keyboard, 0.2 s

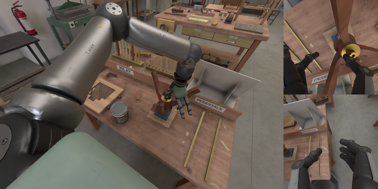R 552 394 96, 31 71 64, 81 15 -56, 48, tips 0 -33 145, 23 32 147, 0 32 147, -23 32 147. L 180 528 421, 0 100 1, -45 -1 89, 65, tips 0 43 145, 23 -103 129, 0 -40 146, -23 -102 129. Base. Head 33 48. Camera 1519, 0 74 67, 100 0 0

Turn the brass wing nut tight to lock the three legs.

L> a17 x4
